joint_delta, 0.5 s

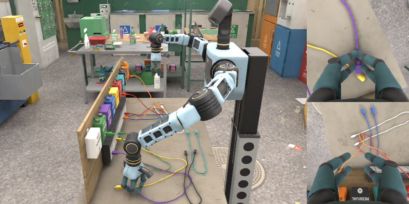R joints 97 79 -86 119 -84 98 130, 403 -324 1117, 2 0 -100, -1 100 0, 31, tips 19 -24 131, 19 23 131, -19 23 131, -19 -24 131. L joints 87 69 -120 74 -80 57 57, 461 498 879, 2 -1 -100, 57 82 0, 0, tips 18 1 130, 19 -7 132, -19 -12 130, -19 14 130. Torso joints 786. Base. Camera 333 1379 1657, 5 -91 -40, -100 -5 -1

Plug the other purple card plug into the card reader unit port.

R500500500500500500500501t500499500i500500500m500500500r500500500 L530522510526484536509500t500466470i500549444m500547454r500453455 B500500500
